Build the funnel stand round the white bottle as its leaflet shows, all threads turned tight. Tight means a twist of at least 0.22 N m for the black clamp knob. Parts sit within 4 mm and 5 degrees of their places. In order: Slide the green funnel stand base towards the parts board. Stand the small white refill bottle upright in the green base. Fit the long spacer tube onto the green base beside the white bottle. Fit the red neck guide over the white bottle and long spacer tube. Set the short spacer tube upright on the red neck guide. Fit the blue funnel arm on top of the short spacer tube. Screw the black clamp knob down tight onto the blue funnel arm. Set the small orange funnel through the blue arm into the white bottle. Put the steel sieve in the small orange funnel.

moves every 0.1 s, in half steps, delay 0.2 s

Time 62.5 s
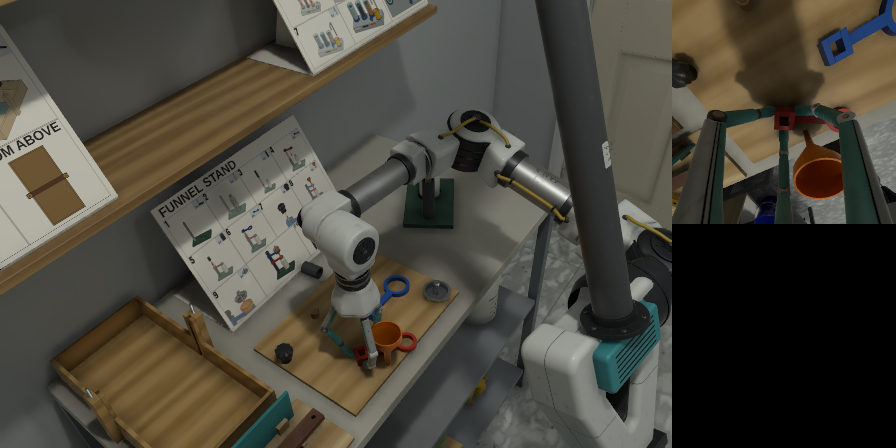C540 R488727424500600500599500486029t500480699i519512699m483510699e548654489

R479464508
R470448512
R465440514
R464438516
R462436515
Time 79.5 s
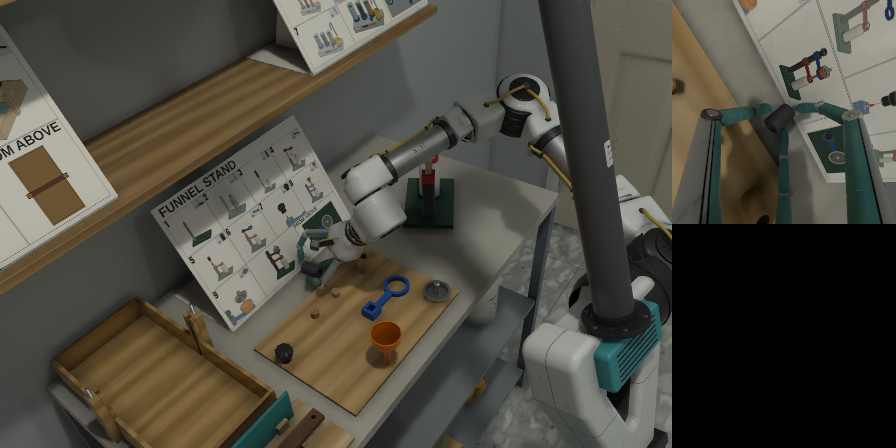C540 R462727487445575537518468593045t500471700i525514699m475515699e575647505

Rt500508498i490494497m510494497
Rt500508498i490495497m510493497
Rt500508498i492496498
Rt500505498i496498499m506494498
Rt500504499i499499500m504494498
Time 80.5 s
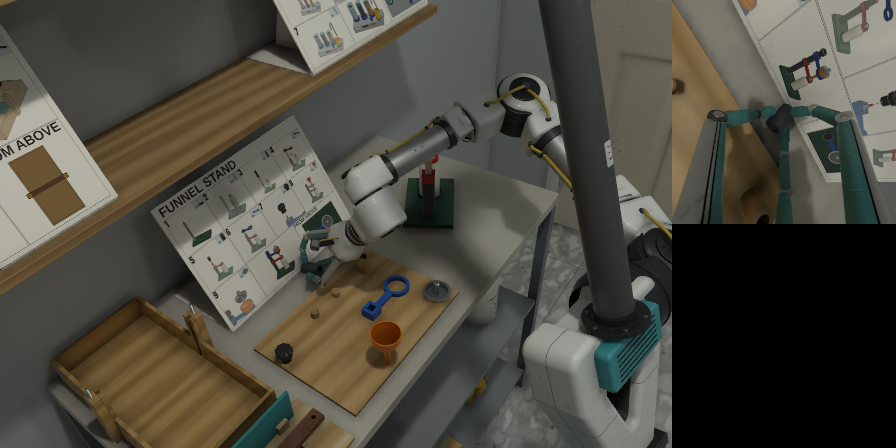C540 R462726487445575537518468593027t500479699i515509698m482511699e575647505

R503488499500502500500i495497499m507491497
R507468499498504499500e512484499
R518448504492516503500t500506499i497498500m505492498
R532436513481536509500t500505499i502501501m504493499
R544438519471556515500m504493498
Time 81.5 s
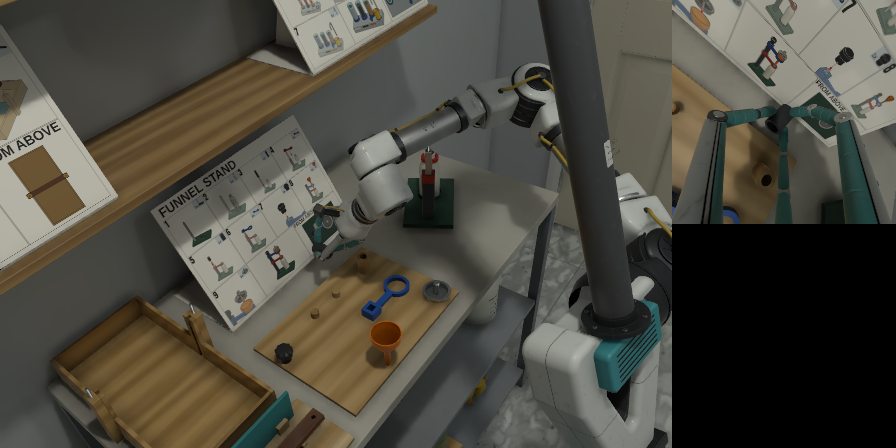C540 R472714492452578542557491582026t500479699i514508698m481510699e582642505

R548456525466586530500
R548456525468588531500t500506498
R547454522469588532500
R547456522473588534500i498499499m507492497
R546456524475588535500e521486499
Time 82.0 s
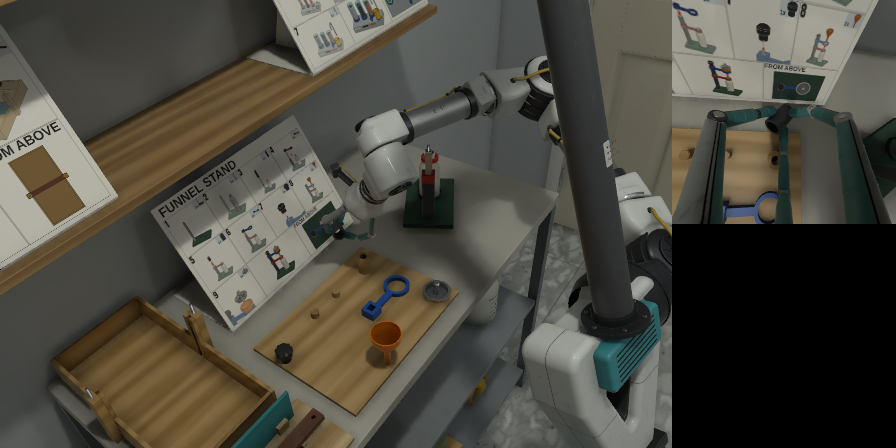C540 R482706497462580547591522535026t500479699i513508698m481511699e587638505

R546456524477588535500e518482495
R546456524478590536500t500507498i498498499m508492497
R547456522480590537500
R547456522484590539500
R547458522486588540500
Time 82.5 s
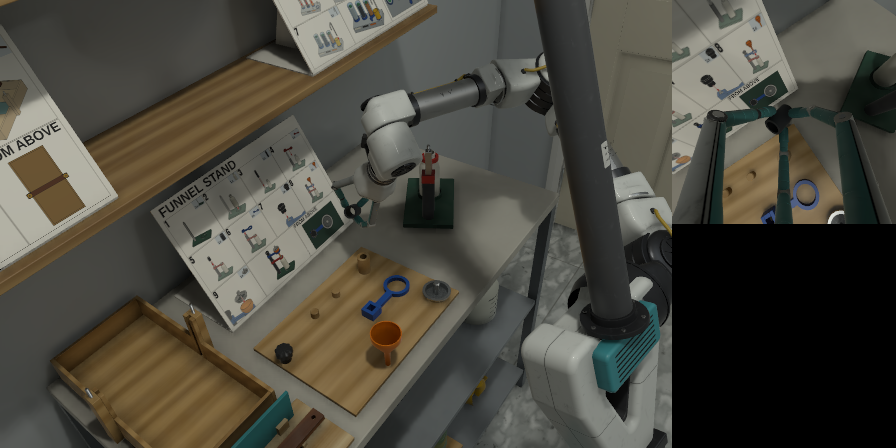C540 R493697503475581553583547468025t500480699i512507697m481511699e590635504

R546458524488588541500
R547456522489588541500
R547456522491588542500
R547458522494588541500e513486495
R547458522497588543500e513480491
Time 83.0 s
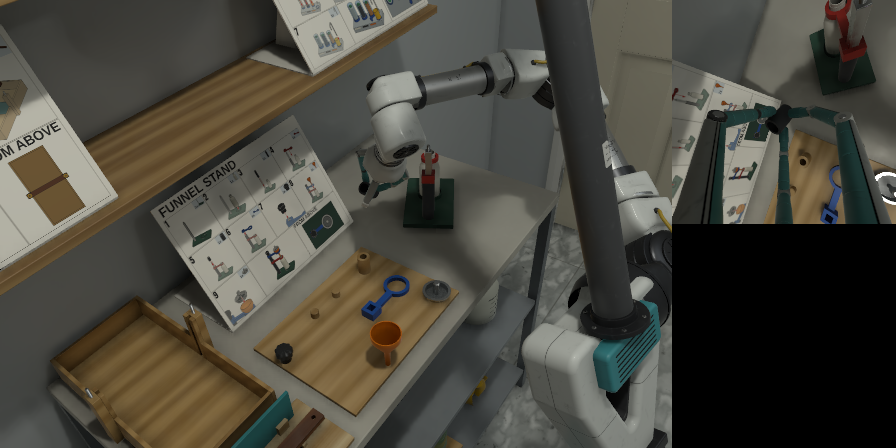C540 R502690508485580557541558429025t500480699i512507697m481511699e594632504

R547456522499588544500
R547458522503588546500i499499500m509491497
R546460524503588546500e521470483
R547460522506588547500e521464479
R548458520508586548500
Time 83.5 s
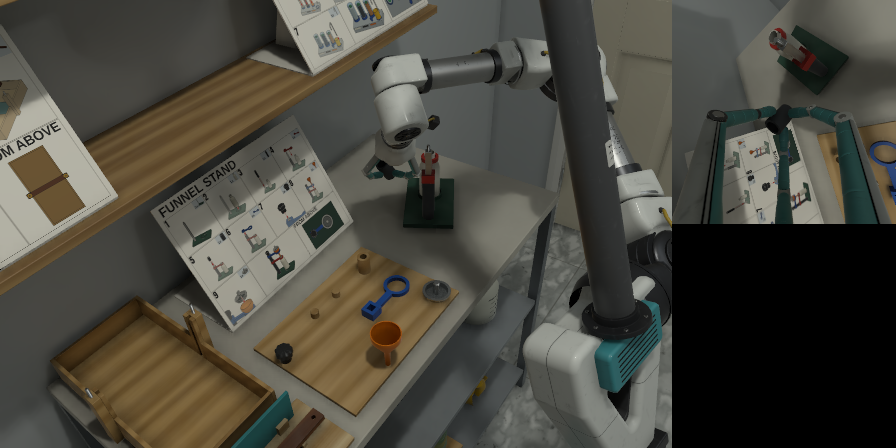C540 R513681514498579562471559424025t500480699i513507697m481511699e597628502

R548458520511586547500
R549462523513584548500
R552460527514580546500
R558458527515574543500
R557464525512558535500
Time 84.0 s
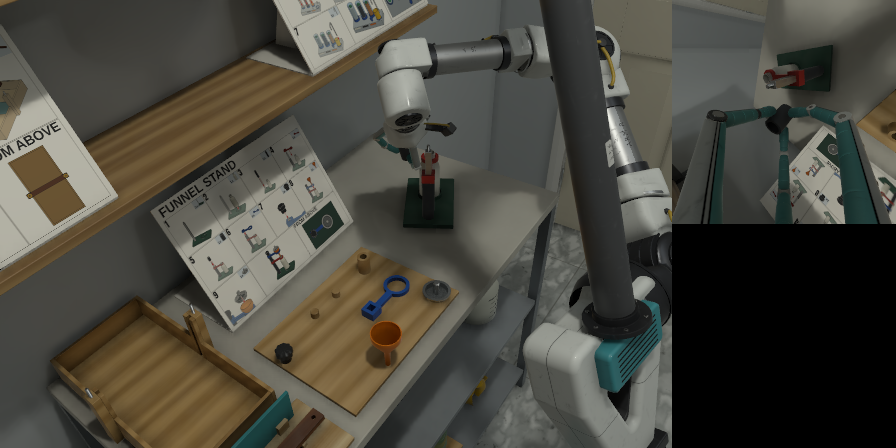C540 R523674519510576565419544461025t500480699i513507697m482511699e601623499

R546482520509538522500
R530494512506520511500
R516500503
hold
R502498496
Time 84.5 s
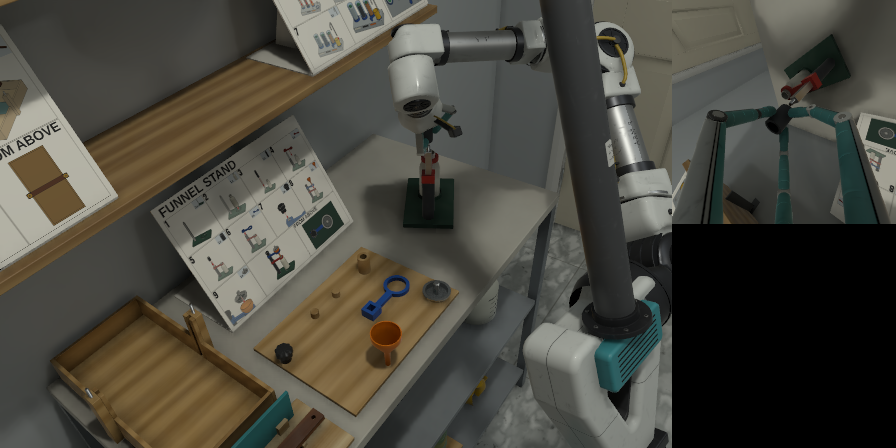C540 R532670524515574566406531487025t500480699i513507697m482511699e606623499

Ri499500500m508490497
hold
hold
hold
R499498497493500501500
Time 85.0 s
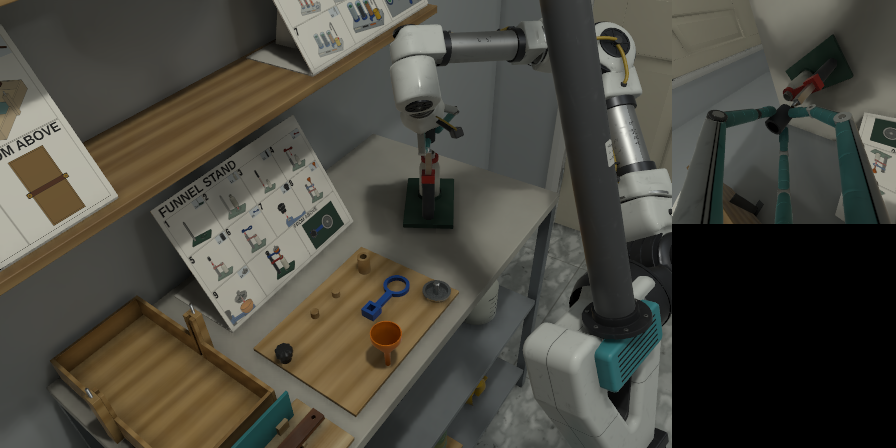C540 R532670524516573566406531487025t500480699i513507697m481511699e606623499

R499500497481500502500e507510508
R499504497477500502500
R499508497481500502500
R500512496
R500512496
R500514496
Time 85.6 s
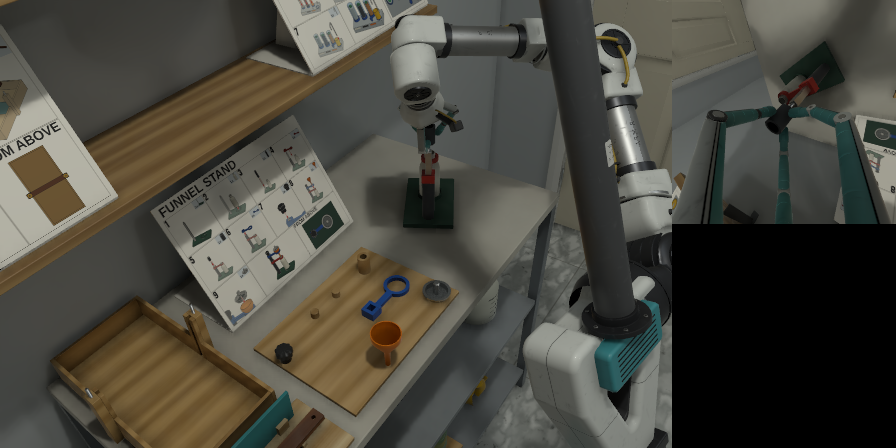C540 R532671523515580558405529484025t500480699i513507697m481511699e607624501

R500514496
R499514497
R499514497
R499514497
R500514496
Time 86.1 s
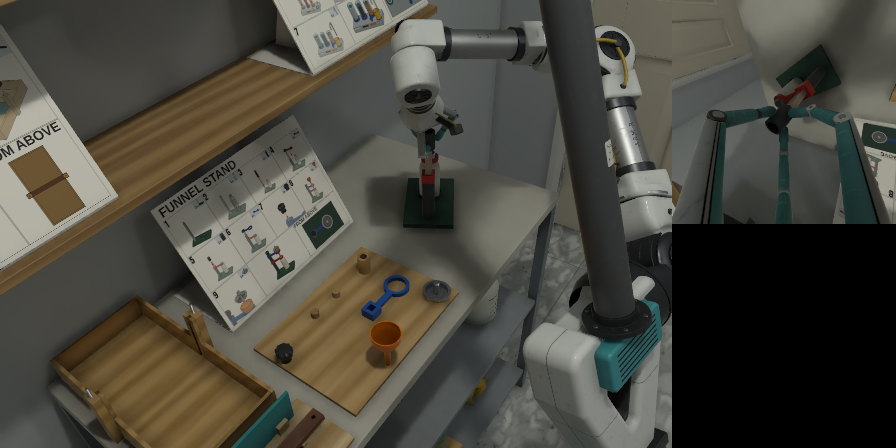C540 R532675523515581557405528484025t500480699i513507697m481511699e607626502

R502512496
hold
hold
hold
hold
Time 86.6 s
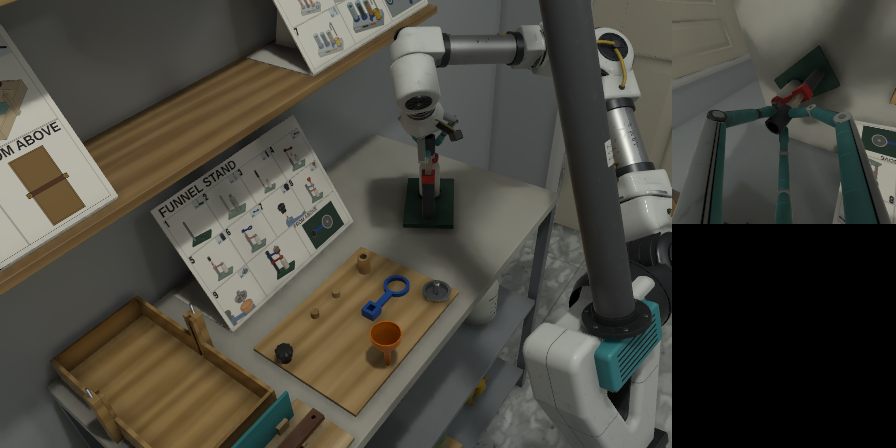C540 R532677523514581557405528484025t500480699i513507697m481511699e608627502

R499518497
R499538497
R499558497
R499566497
R500556496
R500544496
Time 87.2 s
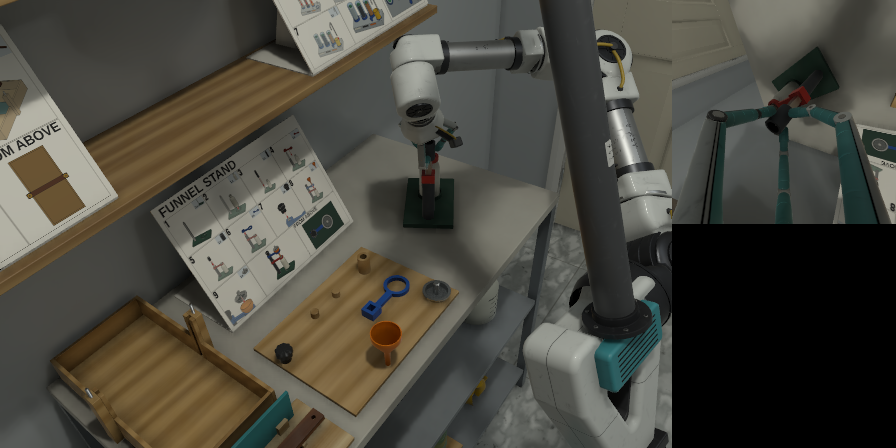C540 R532685523515581557405528484025t500480699i513507697m481511699e607630504

R500526496
hold
hold
hold
hold
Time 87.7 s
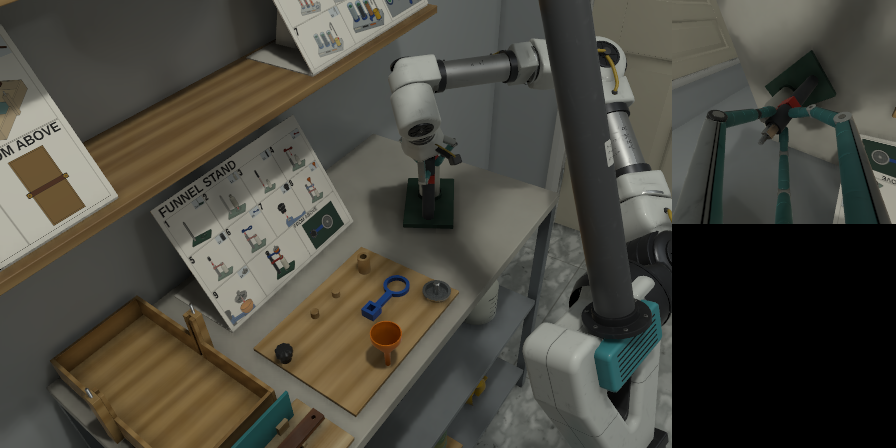C540 R532691523515581557405528484025t500480699i513507697m481511699e607632506

Rt500504499i500499500m506493498
Rt500501500i500499500m502498499
Rt500499500i500501500m499500500
Rt500499500i501501500m499501500
Rt500499500i502502500m498501500
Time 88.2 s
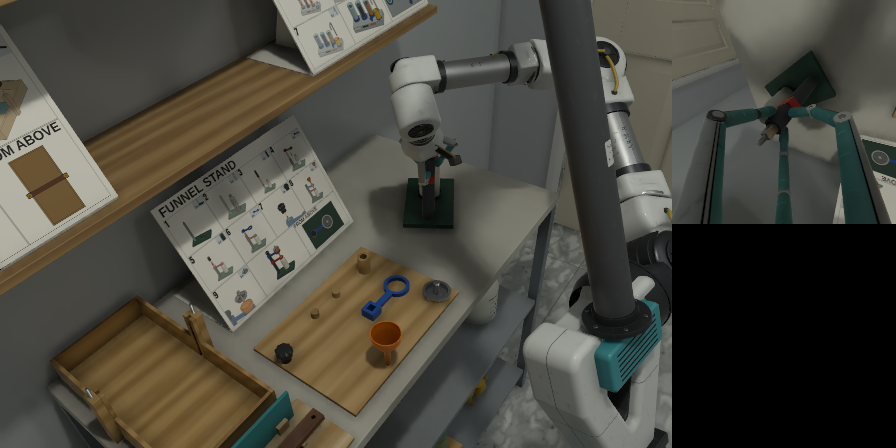C540 R532691523514581557405528484026t500478699i513507697m481511699e607632506

Rt500498500i503502500m498501500
Rt500496500i506504501m496502500
Rt500496500i508504501m497501500
Ri507504501
Ri504502501
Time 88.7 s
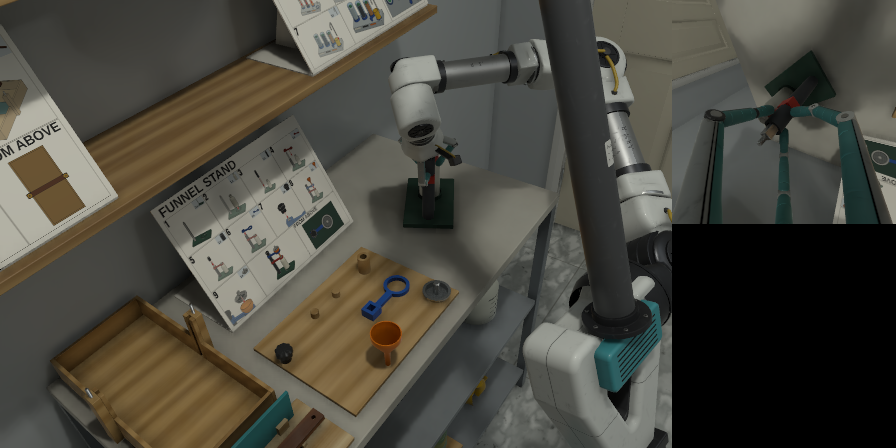C540 R532691523514581557405528484038t500474699i519511698m476514699e607632506

R500494496t500499500i502501501
R498480486m500501500e497488492
R492460470498498499500e491474482
R484442446494490495500e483450466
R474432424488480488500e474446461
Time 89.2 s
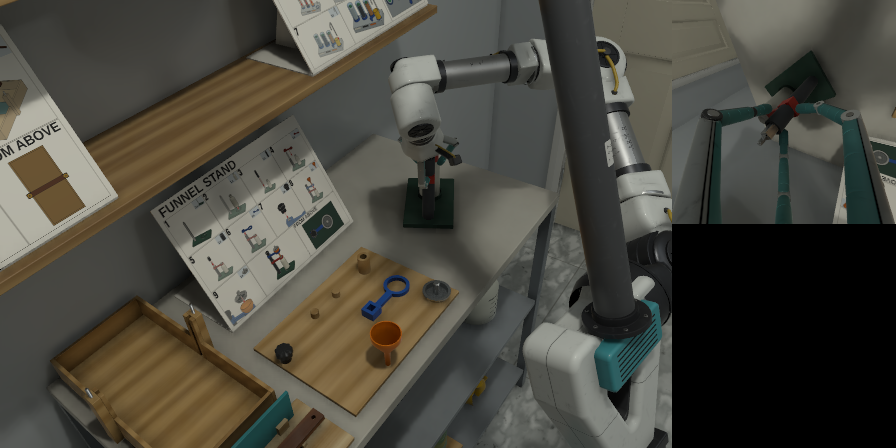C540 R532689522515581557405528484043t500472699i524514699m476514699e607630505

R463440405478464481500e462456464
R454454392471448473500t500497500i503502500m497501500
R444478385464436470500t500496500
R440498383461428470500e443490480
R438514382460426472500m499501500e443498484
